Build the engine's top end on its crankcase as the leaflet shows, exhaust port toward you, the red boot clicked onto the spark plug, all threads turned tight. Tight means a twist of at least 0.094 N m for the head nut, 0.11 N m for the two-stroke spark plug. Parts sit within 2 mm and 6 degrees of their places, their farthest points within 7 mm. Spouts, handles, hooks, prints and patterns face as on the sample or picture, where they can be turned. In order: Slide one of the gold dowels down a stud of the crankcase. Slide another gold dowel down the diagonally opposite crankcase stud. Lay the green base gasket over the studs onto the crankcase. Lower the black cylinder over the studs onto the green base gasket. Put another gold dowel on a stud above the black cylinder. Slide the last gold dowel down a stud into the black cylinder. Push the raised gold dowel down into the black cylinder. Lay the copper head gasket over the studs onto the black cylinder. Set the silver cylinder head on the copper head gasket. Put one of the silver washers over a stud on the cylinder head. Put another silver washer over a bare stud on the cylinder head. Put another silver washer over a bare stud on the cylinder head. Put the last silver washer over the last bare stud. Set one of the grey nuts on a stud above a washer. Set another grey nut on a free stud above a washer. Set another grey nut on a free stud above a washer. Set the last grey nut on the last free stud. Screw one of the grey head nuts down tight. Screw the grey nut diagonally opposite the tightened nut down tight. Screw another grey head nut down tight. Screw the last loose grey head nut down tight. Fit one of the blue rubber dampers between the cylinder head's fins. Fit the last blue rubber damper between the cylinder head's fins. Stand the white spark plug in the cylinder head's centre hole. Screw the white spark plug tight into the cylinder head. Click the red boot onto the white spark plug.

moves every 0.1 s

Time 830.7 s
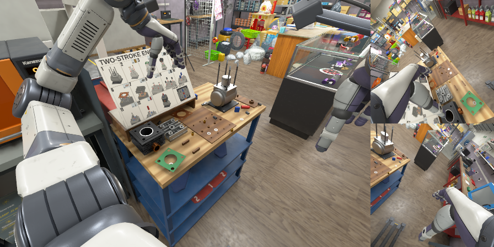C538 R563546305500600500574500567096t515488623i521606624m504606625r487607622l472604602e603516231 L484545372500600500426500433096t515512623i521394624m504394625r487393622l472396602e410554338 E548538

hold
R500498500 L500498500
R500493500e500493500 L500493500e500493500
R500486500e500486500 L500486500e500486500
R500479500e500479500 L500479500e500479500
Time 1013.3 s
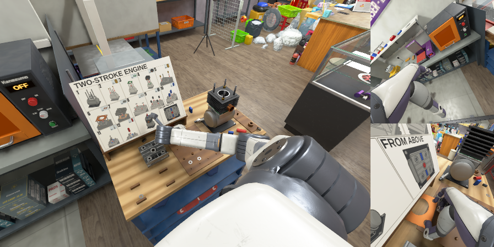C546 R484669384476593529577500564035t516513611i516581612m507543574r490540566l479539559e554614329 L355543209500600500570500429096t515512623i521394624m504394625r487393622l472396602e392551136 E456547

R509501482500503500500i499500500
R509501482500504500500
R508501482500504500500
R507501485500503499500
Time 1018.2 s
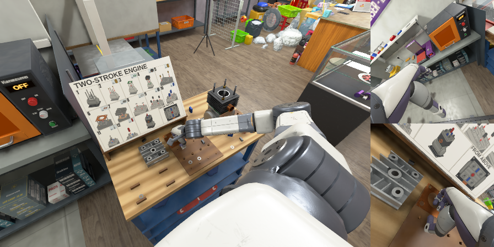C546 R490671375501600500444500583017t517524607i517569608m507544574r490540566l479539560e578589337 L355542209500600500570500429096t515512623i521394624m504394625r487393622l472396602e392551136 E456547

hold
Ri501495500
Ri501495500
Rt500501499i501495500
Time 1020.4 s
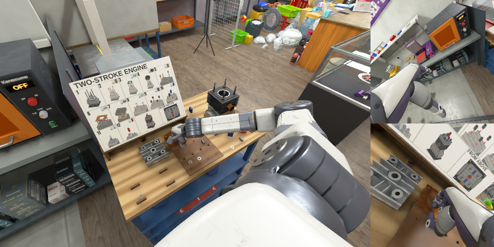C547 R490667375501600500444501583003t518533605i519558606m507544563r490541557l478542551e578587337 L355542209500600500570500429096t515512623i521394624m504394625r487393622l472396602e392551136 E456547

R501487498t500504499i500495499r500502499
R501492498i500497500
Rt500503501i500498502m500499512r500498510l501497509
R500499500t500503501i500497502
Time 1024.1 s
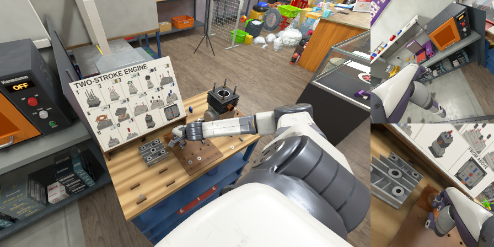C546 R490671375498600504444496583007t518531606i518562608m507544571r490540563l479539558e579589336 L355542209500600500570500429096t515512623i521394624m504394625r487393622l472396602e392551136 E456547

Rm500500497r500500497l501501497
hold
Rm500500497r500501498l500501498
hold
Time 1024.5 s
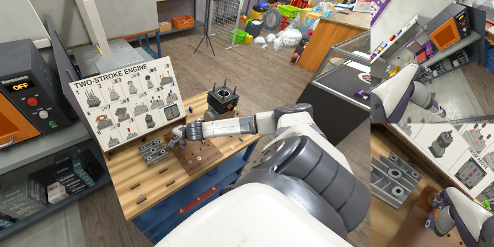C546 R490671375498600504444496583007t518531606i518562608m507544567r490540560l479540554e579589336 L355542209500600500570500429096t515512623i521394624m504394625r487393622l472396602e392551136 E456547

hold
R498500503
R496500506
R495500509
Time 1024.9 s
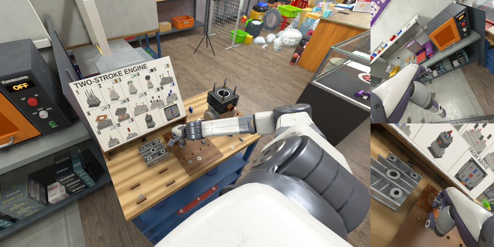C546 R489671377498600504444496583007t518531606i518561608m507544566r490541560l479540554e578589336 L355542209500600500570500429096t515512623i521394624m504394625r487393622l472396602e392551136 E456547

R494500509
R494500510
R494500510
R495500508
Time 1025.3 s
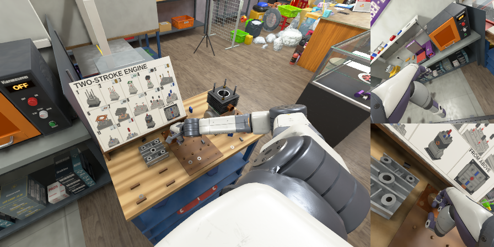C546 R487671380498600503444496583007t518531606i518561608m507544566r490541560l479540554e576591337 L355542209500600500570500429096t515512623i521394624m504394625r487393622l472396602e392551136 E456547

R495500506
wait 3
Rt500501499i501497499r500501499
Rt500501500i500499500r500501500
Rt500498500i500502500r500499500
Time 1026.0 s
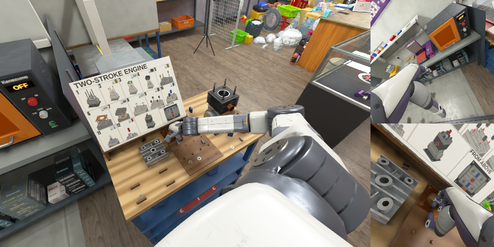C546 R486671381498600504444496583007t518531607i518561609m507544566r490541559l479540554e575591337 L355542209500600500570500429096t515512623i521394624m504394625r487393622l472396602e392551136 E456547

Rt499496500i499504500r500499500
Rt499495500i499507500m500500501r500500501l500500501
Ri499505499m500500504r500500502l500500502
Rt500499500i500502499m500500506r500499503l500500503
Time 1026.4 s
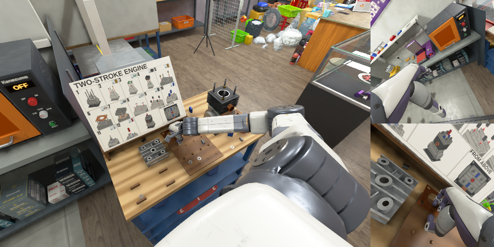C546 R486671381498600504444496583015t517526606i517568608m507544569r491541561l479540555e575591337 L355542209500600500570500429096t515512623i521394624m504394625r487393622l472396602e392551136 E456547

Rm499500505r500498503l500500503
Rm499500504r500500502
Rr500500502l500500502
hold
Rr500500502
Rl500499501
hold
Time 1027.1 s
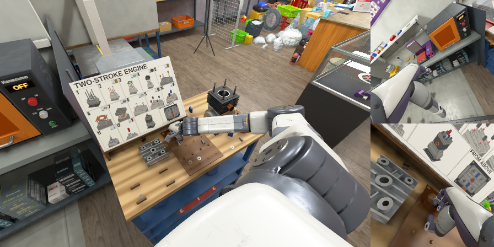C546 R486671381498600504444496583014t517526606i517568608m506544574r491540566l478539560e575591337 L355542209500600500570500429096t515512623i521394624m504394625r487393622l472396602e392551136 E456547

hold
Rt500505500i500495500
hold
Ri500495500
Ri501495500
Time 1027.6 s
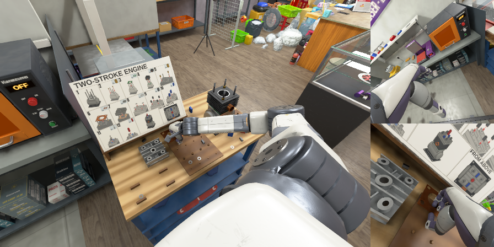C546 R486671381498600504444496583007t517531607i518563608m506544574r491540566l478539560e575591337 L355542209500600500570500429096t515512623i521394624m504394625r487393622l472396602e392551136 E456547

Rt500501500i500495500
Rt500498499i500499499
Rt500500499i500498498m500500499r499501499l501500499
Rt501503498i501497497m500500497r500500497l501500497
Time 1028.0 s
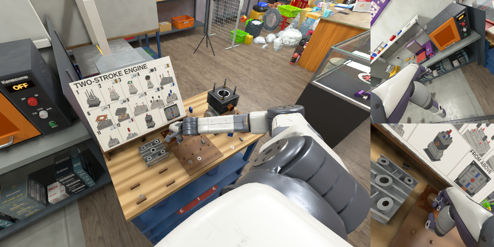C546 R486671381498600504444496583007t517530606i518561607m506544573r490540565l479539559e575591337 L355542209500600500570500429096t515512623i521394624m504394625r487393622l472396602e392551136 E456547

Rt501506498i501494498r500500497
Ri501493498m500500497r500500497l501500497
Rm500500497r500500497l501500497
Ri501493497m500500497r500500497
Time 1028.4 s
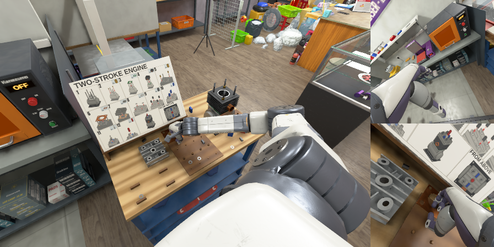C546 R486671381498600504444496583006t518531607i518561608m506544570r490540561l479539556e575591337 L355542209500600500570500429096t515512623i521394624m504394625r487393622l472396602e392551136 E456547

Rm500500497r500500497l500500498
Rt499506497m500500497r500501497l500500498
hold
Rm500500497l500501498
R501500499501501501500r499501499
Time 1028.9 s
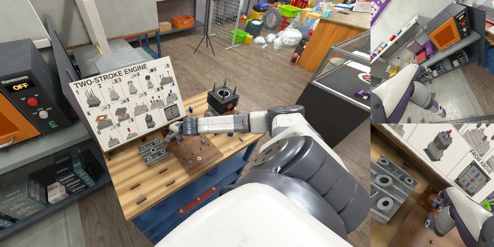C546 R486671381498600504444496583006t518531607i518561608m506544565r491540558l479540553e575591337 L355542209500600500570500429096t515512623i521394624m504394625r487393622l472396602e392551136 E456547

R502498497502500502500
R504496494503500502500m500501499r499501499l500501499
R506494492504500503500
R507492489505500503500
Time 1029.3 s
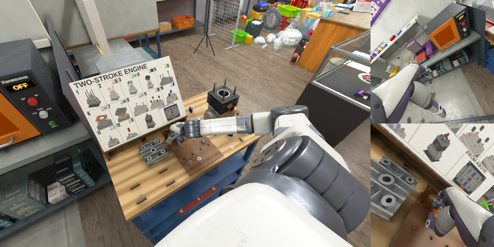C547 R487669379495600507444491583006t518532606i518561609m506544563r490541557l478541551e577591336 L355542209500600500570500429096t515512623i521394624m504394625r487393622l472396602e392551136 E456547

R507490488505500504500t500504498i502492495r500502499l500501500
R506490489505500504500
R505493492504500503500
R503496495
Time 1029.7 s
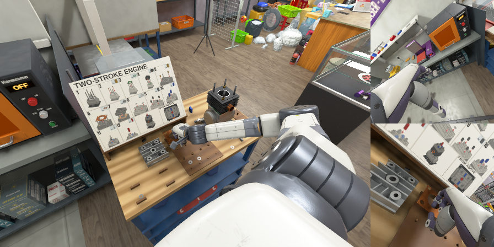C546 R489666376491599514445484582006t518532606i518561609m506545563r490543556l478542551e582588334 L355542209500600500570500429096t515512623i521394624m504394625r487393622l472396602e392551136 E456547

hold
hold
R500500500
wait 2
R501496496
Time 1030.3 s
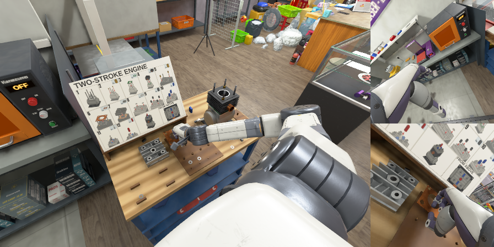C547 R490666375490599514445483582006t518532606i518561609m506545563r490543556l478542551e583588333 L355542209500600500570500429096t515512623i521394624m504394625r487393622l472396602e392551136 E456547

R503492491
R505485481500499501500
R505481471
R501481458501499501500
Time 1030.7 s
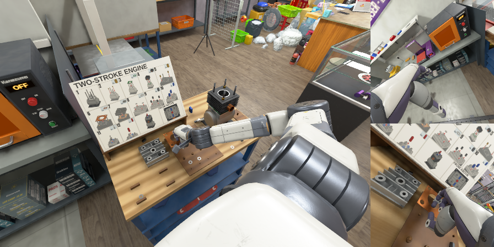C547 R491661369490598514444483581006t518532606i518561609m506545563r490543556l478542551e586584333 L355542209500600500570500429096t515512623i521394624m504394625r487393622l472396602e392551136 E456547

R496485449501498500500e506498496
R492491442501498499500e501510494
R490496441501498498500t498504499e495520492
R489501441501498498500e492530488
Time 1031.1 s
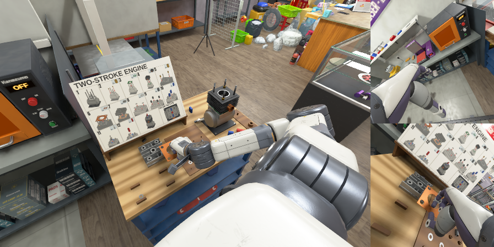C547 R489657345490598516442482580006t518532606i518561609m506545563r490543556l478542551e587587331 L355543209500600500570500429096t515512623i521394624m504394625r487393622l472396602e392551136 E456547

R489504443501498498500e490535485
R489507448e488537483
R490510455500499498500t501505498i500495499
R493514467t502504498
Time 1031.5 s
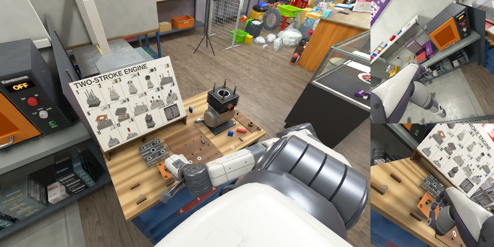C546 R485659326492598516440482578000t517537605i519553605m506545563r490543556l478542551e583600325 L355542209500600500570500429096t515512623i521394624m504394625r487393622l472396602e392551136 E456547

R495514480t501502501i500499503m500499511r500497510l501497509
R498508492t500501502i500498502
Rt500502502
Rt500504501
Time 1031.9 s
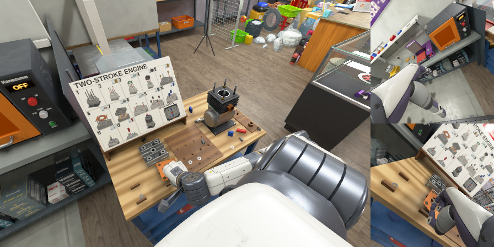C546 R484662323493598516440483578000t518539606i519552608m506543573r490540565l479539560e581605321 L355542209500600500570500429096t515512623i521394624m504394625r487393622l472396602e392551136 E456547

R500500501t500493500i499511500
R501501503498502501500t499486501i498516500
R501503507496504502500i498514500
R503505510493505504500
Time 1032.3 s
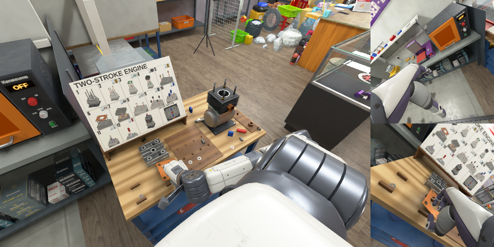C546 R484663324491599513443484581013t517527607i517567608m506544574r490540566l479539560e582604322 L355542209500600500570500429096t515512623i521394624m504394625r487393622l472396602e392551136 E456547

R503505512492506505500t500497499
R504505513491507505500
R503505513491507505500
R503505513491507505500
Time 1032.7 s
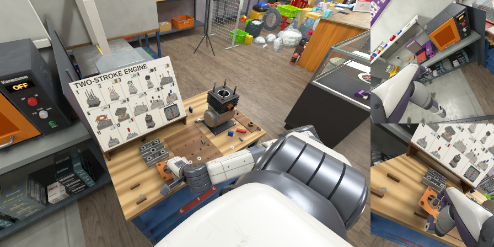C546 R485665329486599502451491587016t517525606i517568608m506544574r490540566l479539560e584600323 L355542209500600500570500429096t515512623i521394624m504394625r487393622l472396602e392551136 E456547

R503505512492506505500
R503504509494505503500
R502503506496503502500
hold
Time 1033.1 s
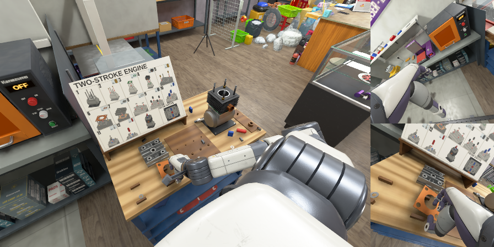C547 R486667332482598496457496590016t517525606i517568608m506544574r490540566l479539560e585598324 L355542209500600500570500429096t515512623i521394624m504394625r487393622l472396602e392551136 E456547

hold
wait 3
R500503500500500501500
R500507500
R500510499
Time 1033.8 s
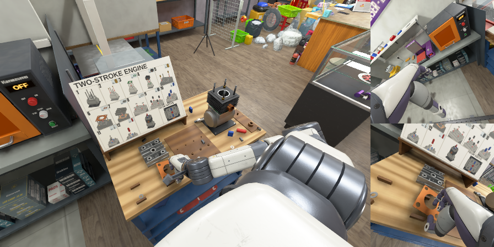C546 R486668332481598496457495590016t517525606i517568608m506544574r490540566l479539560e586598324 L355542209500600500570500429096t515512623i521394624m504394625r487393622l472396602e392551136 E456547

R500511499500500501500
R500510500
R500508500
hold
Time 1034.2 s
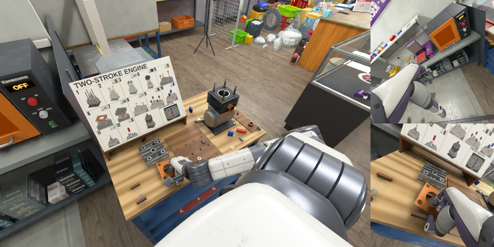C546 R486671332480598496457495590016t517525606i517568608m506544574r490540566l479539560e585600323 L355542209500600500570500429096t515512623i521394624m504394625r487393622l472396602e392551136 E456547

R500502500
hold
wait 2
Rt501505500i501495500
hold
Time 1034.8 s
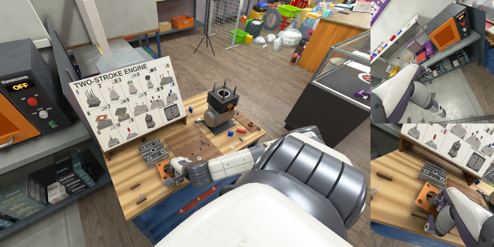C546 R486672332480598496457495590014t517526606i517567608m506544574r490540566l479539560e585600322 L355542209500600500570500429096t515512623i521394624m504394625r487393622l472396602e392551136 E456547

Rt500504500i500495500
Rt500502500i500495500
Rt500502500i501495500
Rt500498500i500499499
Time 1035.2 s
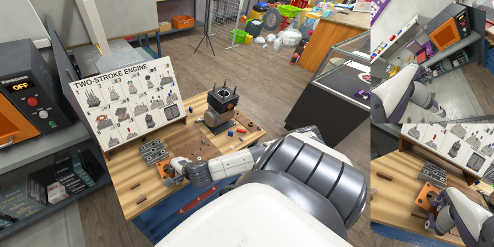C546 R486672332480598496457495590008t518530607i518561609m506544574r490540566l479539560e585600322 L355542209500600500570500429096t515512623i521394624m504394625r487393622l472396602e392551136 E456547

Rt500500499i500498498m500500499r500500499l500500499
Rt500504498i500496497m500500497r500500497l501500497
Rt501506498i501495498
Rm500500497r500500497l501501497
Rt500506498i501494498m500500497r500500497l501500497
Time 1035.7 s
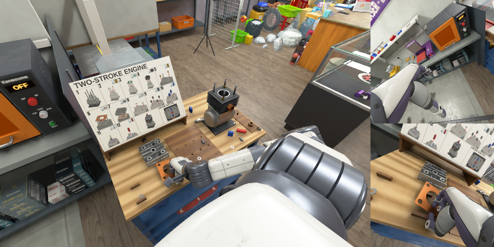C546 R486672332480598496457495590007t518531606i518561607m506544571r490540563l479539557e585600322 L355542209500600500570500429096t515512623i521394624m504394625r487393622l472396602e392551136 E456547

Rm500500497
Rt500505498i501493498m500500497r500500497l500500498
Rt501503499i501495499m500500497l500500498
Ri501496499m500500497r500501498l500501498
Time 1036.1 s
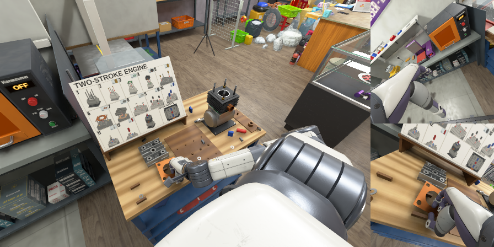C546 R486672332480598496457495590005t518532606i518560607m506544567r490540559l479539554e585600323 L355542209500600500570500429096t515512623i521394624m504394625r487393622l472396602e392551136 E456547

hold
Rm500501500r500502500l500501500
hold
R500498500499499498500
R500495500499498496500
